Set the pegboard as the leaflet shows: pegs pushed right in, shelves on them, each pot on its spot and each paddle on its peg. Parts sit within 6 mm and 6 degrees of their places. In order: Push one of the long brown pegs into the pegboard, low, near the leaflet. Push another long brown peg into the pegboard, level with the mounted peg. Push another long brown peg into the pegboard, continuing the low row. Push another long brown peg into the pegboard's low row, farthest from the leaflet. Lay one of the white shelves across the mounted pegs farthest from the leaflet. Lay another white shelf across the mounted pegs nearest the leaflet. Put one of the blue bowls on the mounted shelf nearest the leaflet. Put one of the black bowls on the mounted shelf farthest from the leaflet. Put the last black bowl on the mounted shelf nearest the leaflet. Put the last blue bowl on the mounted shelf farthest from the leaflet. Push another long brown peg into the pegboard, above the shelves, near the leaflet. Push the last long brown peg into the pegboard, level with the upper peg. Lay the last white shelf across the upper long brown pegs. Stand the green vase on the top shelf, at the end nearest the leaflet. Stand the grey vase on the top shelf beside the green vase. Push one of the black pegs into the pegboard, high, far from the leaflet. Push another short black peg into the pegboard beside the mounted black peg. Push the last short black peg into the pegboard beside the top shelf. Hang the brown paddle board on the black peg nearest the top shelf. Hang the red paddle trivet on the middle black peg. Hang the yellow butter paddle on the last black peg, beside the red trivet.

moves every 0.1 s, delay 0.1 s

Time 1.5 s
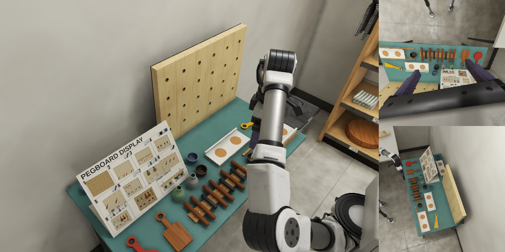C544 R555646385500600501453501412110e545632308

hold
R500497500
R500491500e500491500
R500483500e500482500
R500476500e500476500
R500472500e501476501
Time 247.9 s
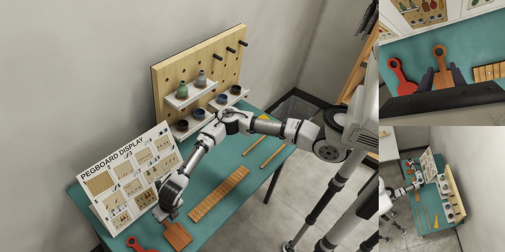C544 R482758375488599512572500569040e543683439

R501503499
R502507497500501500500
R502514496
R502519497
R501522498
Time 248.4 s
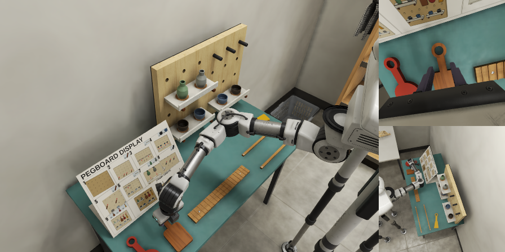C544 R483762374488599513573500569040e543684438

R501520499
R500514499
R500507500
R500503500
hold
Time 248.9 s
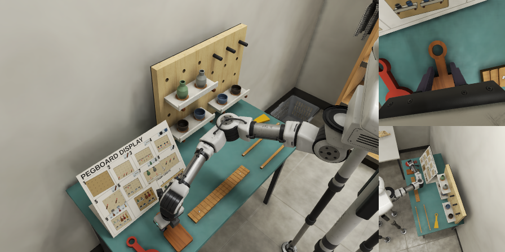C544 R483770373488599513573500569040e543689437

hold
R500500500500501500460
hold
hold
hold
hold
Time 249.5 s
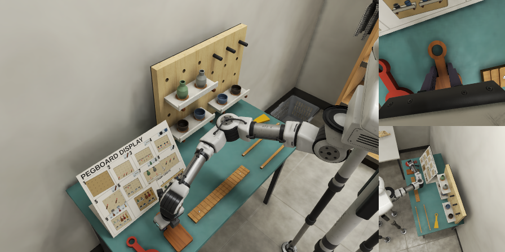C544 R483770373488599513573500568022e543689437

hold
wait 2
R500496500
R500491501
R502482505501499500500e500488506
R505475511502499501500e502483512
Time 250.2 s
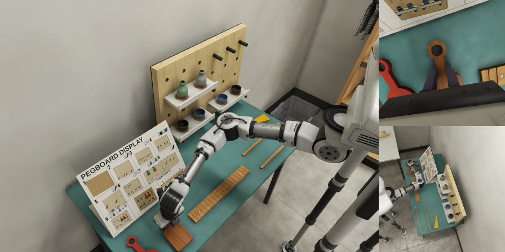C544 R483767374488598513573500568021e543689437

R509469522504500504500e507477522
R513468532506500506500
R516467540507500506500
R518468543508500506500
R519468545508500507500
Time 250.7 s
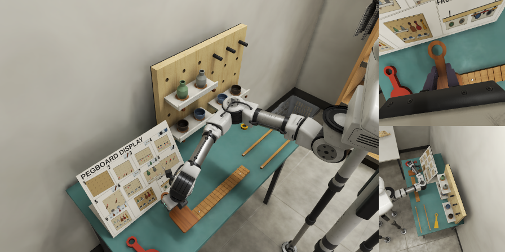C544 R489751389480596521573500569021e548678449

R520468545509500507500e526471533
R519467545509500507500e527469529
R519467545509499507500e531470529
R519467545508499507500e535471528
R519467545508500508500e537471525
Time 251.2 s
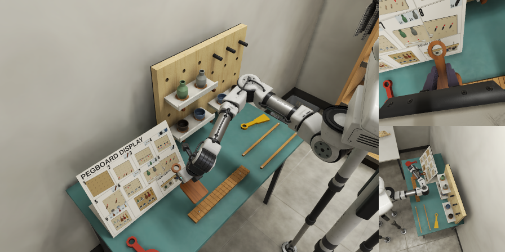C544 R499734412467588535572500570021e562663466

R519467544508500508500
R519467544509500507500
R519467544509500507500
R519467544508500508500
R519467544508500508500
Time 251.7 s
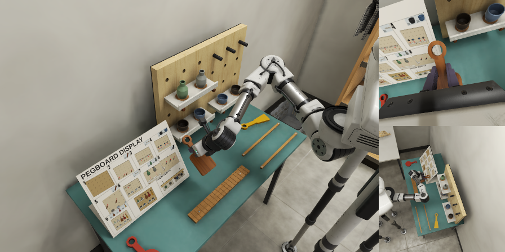C544 R509717435455576547572500570021e584649478

R519466544508500508500e554475510
R519466544509500507500e557486511
R520466544509500507500e560500511
R520467545508500508500
R520466545508500508500
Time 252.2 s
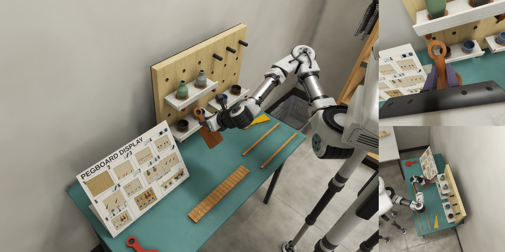C544 R519699458445562556571500570021e613642484

R520465544509500508500
R520466543509500508500
R519466544508500508500
R519466544508499508500
R520465544508499508500
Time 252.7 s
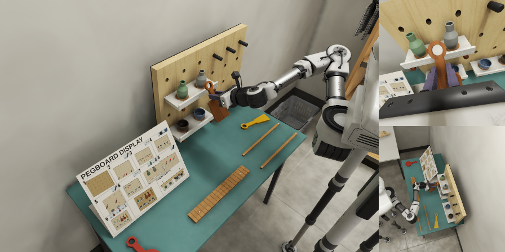C544 R529681481437544564571500570021e645639481

R521466544508500508500
R520466543508500508500
R520465543508500508500
R520465543508500508500
R520466543509500509500
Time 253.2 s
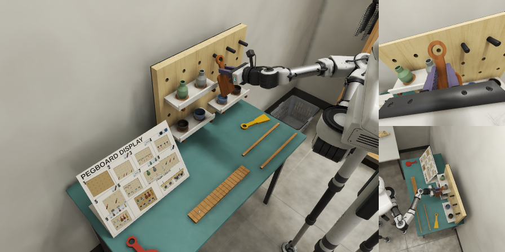C544 R539664504432525568571500571021e668643472

R519471540509499509500
R517480536508499508500
R513499527508500508500
R509519518508500508500
R504538509508500509500
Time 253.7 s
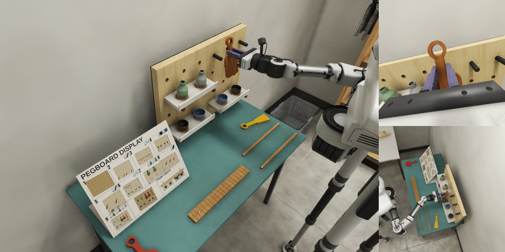C544 R547655522429505570570500571021e679655468

R501548504508500509500
R498549501507500508500
R496544503506500506500
R492532508505500505500
R489520511503500503500
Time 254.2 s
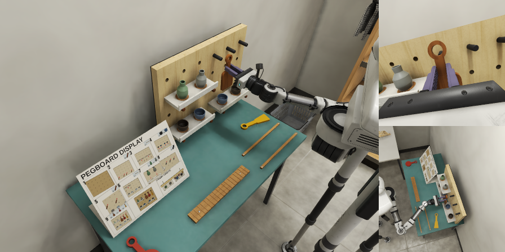C544 R547678524429487569570500572021e677697465

R489509511
R492502508
R496499504
hold
hold
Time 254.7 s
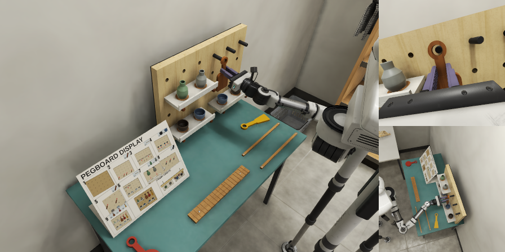C544 R542682528429484569570500572021e671705465

hold
hold
R501500500
hold
hold
R500500500
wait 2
R500500501
R498500502
R497500503
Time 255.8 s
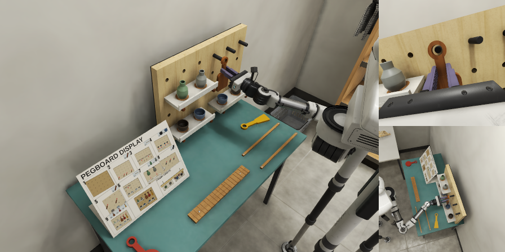C544 R543682529429484569570500571021e671705465

R496500504
R496500504
R496500504
R496499504
R496499504501500501500
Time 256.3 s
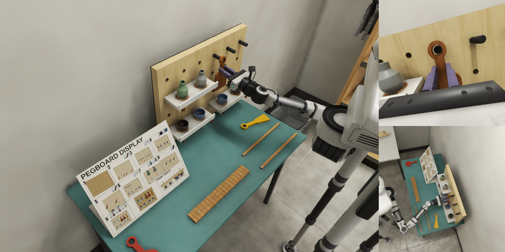C544 R541682530429484569570500572021e669705466

R496500504
R496500504500500500500
R496499504
R496499504
R496500505
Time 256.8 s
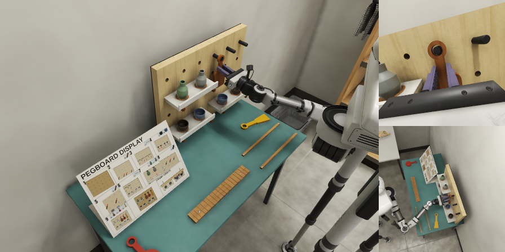C544 R538682533429484569570500572021e667705468

R496500505
R496500504
R496500503
R496501504
R496501505
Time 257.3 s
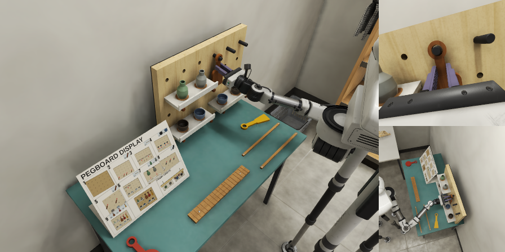C544 R536682535429484569570500572021e664705469

R497501504
R498501501
hold
hold
R500500500500500500519
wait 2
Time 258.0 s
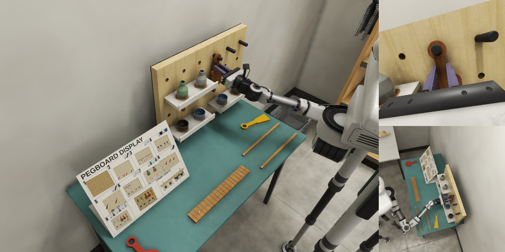C544 R535682536429484569570500572021e663706470

hold
hold
hold
hold
hold
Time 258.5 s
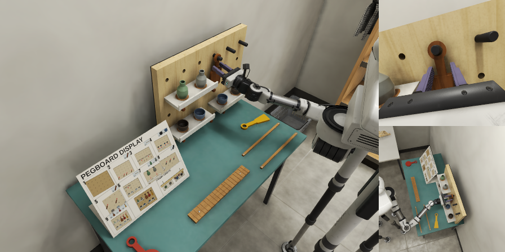C544 R535682536429484569570500572040e663706470

hold
hold
R502500498
R506500494
R513500488
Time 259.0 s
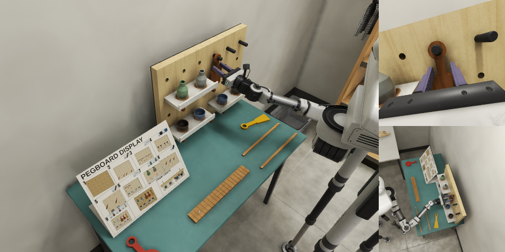C544 R536682535429484569570500572040e663706470

R517499482
R515496476499500499500
R509491471498500497500
R499483467496499495500
R490478464494499494500
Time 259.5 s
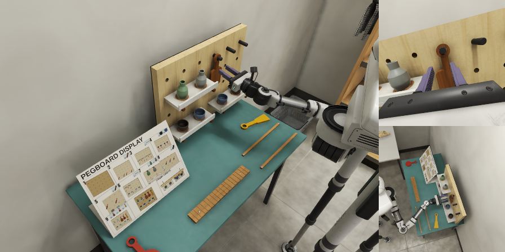C544 R542680524429487569570500572040e672703466

R482481460492499493500
R478490458492499492500
R476504456492499491500
R475516455492499491500e466487520
R475524454491500491500e461495521
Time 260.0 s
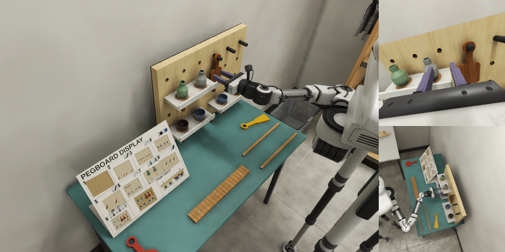C544 R533675502427506568569500573040e666682476

R475526454491500491500
R476527454492499491500
R476526454492499492500
R476527454492500492500
R476527454492500491500
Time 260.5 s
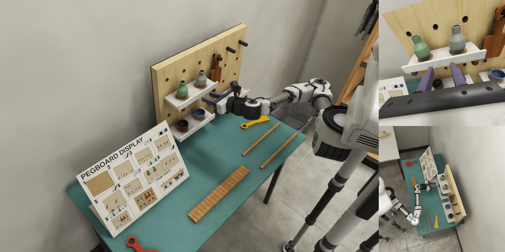C544 R520688478429527565568500574040e643680486

R476527454492499491500
R476526454491499491500
R476526453491500491500
R476526453492500491500
R476527453492499492500e443518483
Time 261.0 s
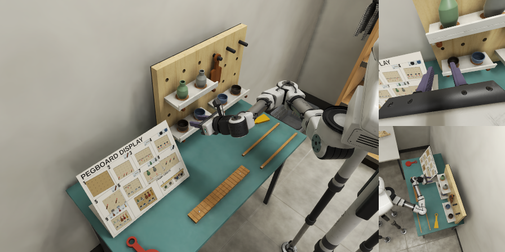C544 R508702454435547559567500574040e610684487

R477526453492499492500
R477526453492499491500
R477526453492499491500
R477526453492500491500
R477526453492500491500e455495474
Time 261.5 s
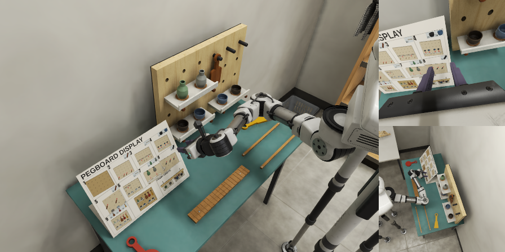C544 R496716429443565551566500575040e582692476

R477526452492499491500e457481476
R477525453492499492500e461488472
R477525452492499492500e465504467
R477525452492499491500
R477525452491499491500
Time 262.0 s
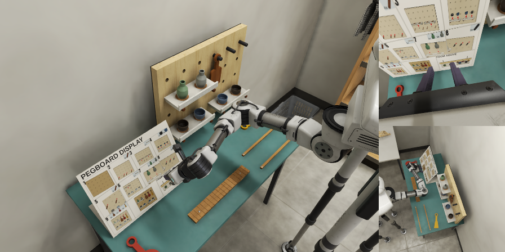C544 R484730404455579541566499575040e560690460

R478525452491499491500
R478525452492499491500
R478525452492499492500
R477525452492499492500
R477525452492499492500
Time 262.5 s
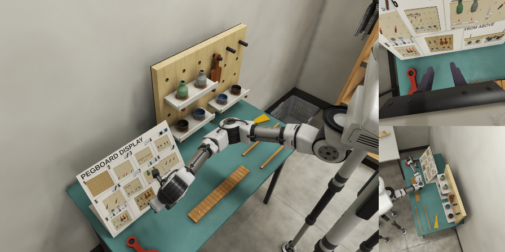C544 R473743379469591528565499576040e546696438

R477524452492499491500
R478524453492499492500
R479522456492499493500
R481520461493499494500
R486514471495499495500
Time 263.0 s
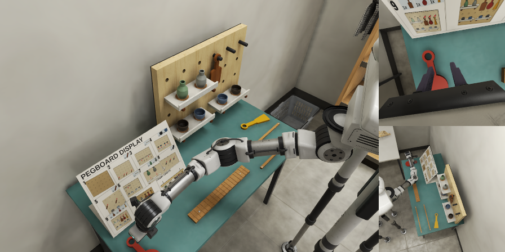C544 R462756355483597515564499577040e538698412

R491509482497499497500
R495503492
hold
hold
hold
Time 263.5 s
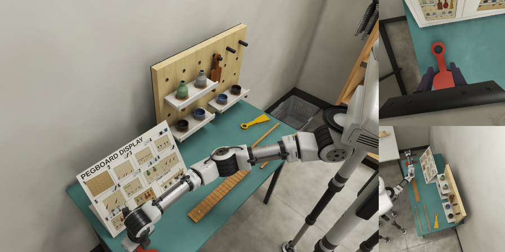C544 R459759348487598512563499577040e536696400

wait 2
R500504500500501500500
R499508500
R499515499499501500500
R499519499
R500520500
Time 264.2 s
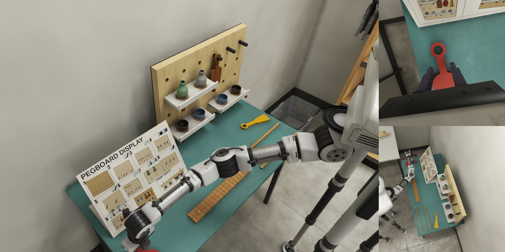C544 R459762348487598511564500577040e537697399

R499517500
R500512499
R500507499
R500503500
hold
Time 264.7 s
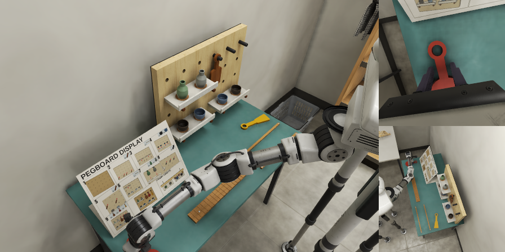C544 R459770348487599511565500576040e538700397

hold
R500500500500500500460
hold
hold
hold
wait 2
